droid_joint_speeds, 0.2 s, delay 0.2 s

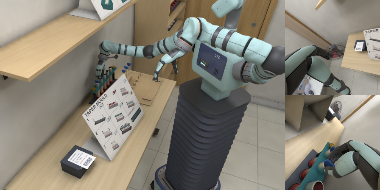R joints 22 45 22 58 97 -99 -38, 457 -542 158, 4 2 -100, 80 60 5, 17, tips 12 24 104, 20 53 106, 6 53 105. L joints 123 64 -86 109 122 -96 101, 440 113 551, 0 0 -100, -100 0 0, 81, tips 13 10 103, 18 -89 104, 3 -90 105. Torso joints 430. Base. Camera 949 743 1067, -43 -67 -61, -86 51 5

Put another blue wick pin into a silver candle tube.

[0.00, 0.02, 0.08, 0.15, 0.04, -0.18, 0.20, 0.72, -0.001, -0.005, 0.002, 0.001, 0.008, 0.000, 0.000, 0.007, 0.000, 0.00, 0.00, 0.00, 0.00, 0.00, 0.00, 0.00, 0.00, 0.000, 0.000, 0.000, 0.000, 0.000, 0.000, 0.000, 0.000, 0.000, -0.001, 0.000, 0.000, 0.00]
